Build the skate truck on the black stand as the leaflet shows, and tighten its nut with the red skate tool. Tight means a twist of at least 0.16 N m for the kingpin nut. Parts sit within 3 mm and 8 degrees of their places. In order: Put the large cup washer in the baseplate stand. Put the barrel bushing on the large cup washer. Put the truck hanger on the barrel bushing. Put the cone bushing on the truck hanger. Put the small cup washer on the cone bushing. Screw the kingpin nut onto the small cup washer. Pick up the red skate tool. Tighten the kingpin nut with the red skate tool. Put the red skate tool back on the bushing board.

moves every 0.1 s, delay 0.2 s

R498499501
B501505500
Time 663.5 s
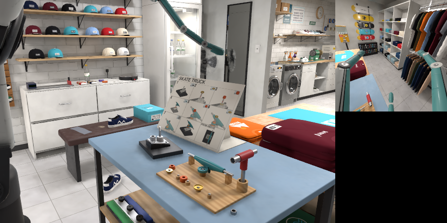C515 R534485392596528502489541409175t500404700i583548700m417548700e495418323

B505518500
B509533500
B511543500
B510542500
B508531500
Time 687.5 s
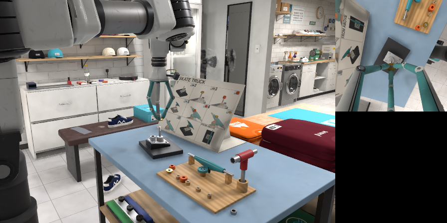C515 R492578511500600500409500458015t500487700i512507700m488506700e502489423

R499510500
hold
hold
hold
hold
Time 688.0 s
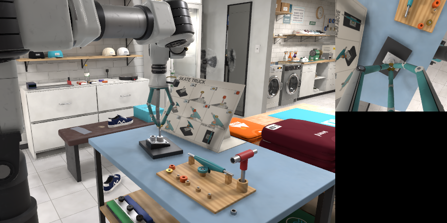C515 R492583511500600500409500458015t500487700i512507700m488506700e502492424

R498500500
R498501500
R498503500
R498506500
R499511500
R499517500
R499521500
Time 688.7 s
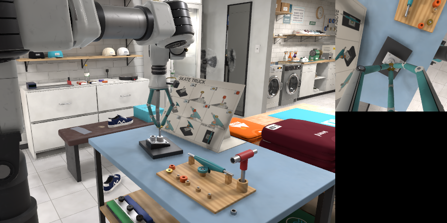C515 R492585511500600500409500458015t500487700i512507700m488506700e502493424

R498522500
R498519500
R498514500
R499508500
hold
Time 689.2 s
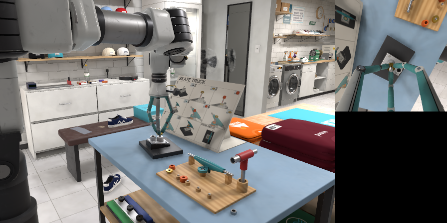C515 R492592511500600500409500458015t500487700i512507700m488506700e501498425

hold
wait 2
Rm506497498
Rt500501499i497498498m503499498
Rt500494500i504502499m496503499
Rt500490500i508504500m492505500
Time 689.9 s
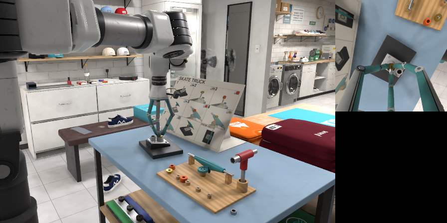C515 R492595511500600500409500458015t500487700i512507700m488506700e501499425

Rt500490500i509505500m491506500
Rt500495500m495503501
Ri502501500
hold
hold
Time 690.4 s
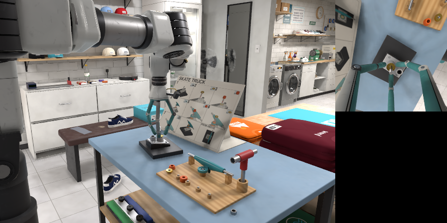C515 R492595511500600500409500458035t500476699i521512699m480512699e501499425

hold
R498493500t500502499i497498499m503498499
R498485500t500507498i491495497m510495497
R498471500t500502500i497499499m503498499
R499459498t500506499i493496498m508496498
R502452490505503498500t500497502i504502502m495503502
R504454478510506496500t500498501
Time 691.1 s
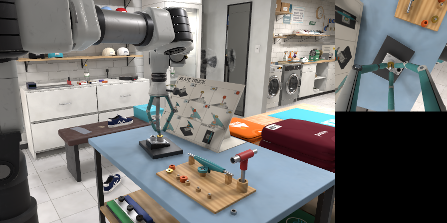C515 R492590511500600500409500458023t500480698i515509698m486508698e501497424

R508467464517510493500t500496501i505503502
R509481453521514492500
R510494444524516492500
R510502439524518493500e532472425
R511506435520519496500e524479432
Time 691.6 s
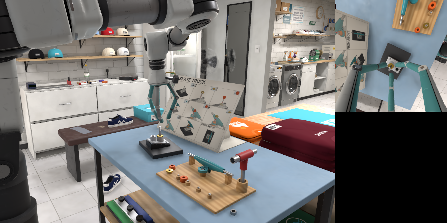C515 R496576501509598519405515471030t500478699i518511699m481511700e513482408

R512509433515520499500
R513512434507521502500
R515516435500521505500e513504450
R517520439493521509500e510508458
R518524442488521513500e508512464
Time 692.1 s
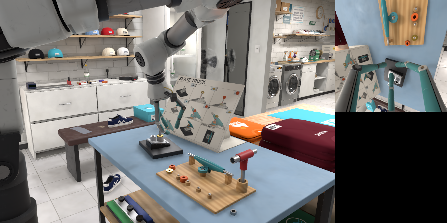C515 R503579476521591537402522502031t500478699i519511699m481511700e524474380

R517527446483520516500
R517528450481518517500
R516530455481516517500
R514531461483514515500
R509529473488510511500
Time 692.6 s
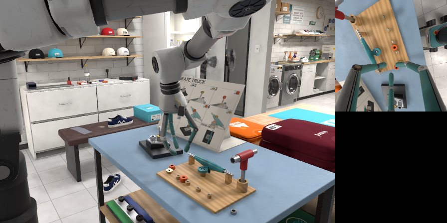C515 R510589452511598514404507527031t500478699i519511699m481511700e528479366

R504523485493506506500
R501514494
hold
R499502500
hold
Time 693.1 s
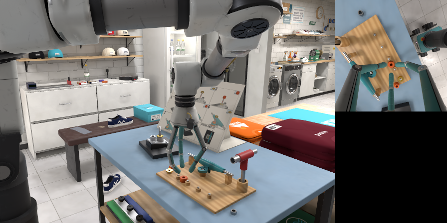C515 R513600442500600500407500537031t500478699i519511699m481511700e529487364

hold
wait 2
R498502500t500498500i502501500m498501500
R498506500
R498512500
R499515500
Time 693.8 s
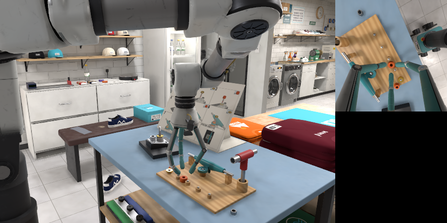C515 R513600442500600500407500537033t500477699i519511700m480511700e529488364

R499516500
R498513500
R498508500
hold
hold
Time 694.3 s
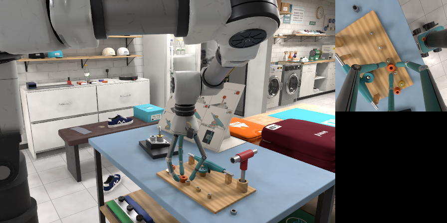C515 R513606442500600500407500537035t500476699i520512700m480512700e529491365

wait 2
Rt500505500i495497500m505497500
Rt500511500i490494500m510494500
Rt500503500i496497499m505497499
Rt500508498i490494497m511494497
Rt500507497i490494496m511494496
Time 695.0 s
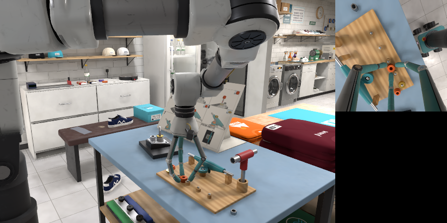C515 R513607442500600500407500537025t500481699i516509700m484509700e529492365

Rt500509497
R499497501i490495497
R499494501
R499491501t500507498
R498489500m509493496
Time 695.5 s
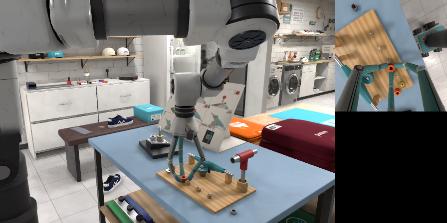C515 R513607442500600500407500537020t500484699i514508699m486508699e529492365

R498490500
hold
R499496500
hold
hold
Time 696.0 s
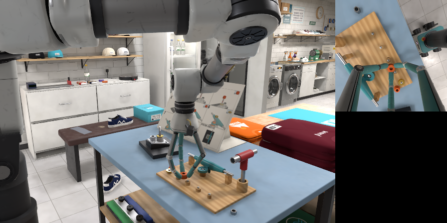C515 R513604442500600500407500537020t500484699i514508699m486508699e529490364

hold
R498492501
R498484501e499489499
R496469505502498498500e498481497
R494458511504496496500
R490453523509492491500
